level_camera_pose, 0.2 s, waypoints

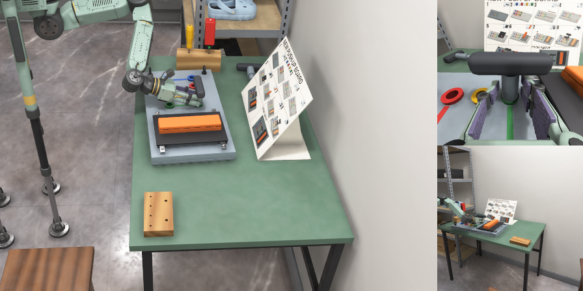R -18 1119 1620, 93 33 15, 16 -1 -99, 42. Base. Camera 1197, 4 64 77, 100 -6 0
R495780655593533515516499401042 B500500500

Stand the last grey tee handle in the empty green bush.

R494779655593533515516499401052
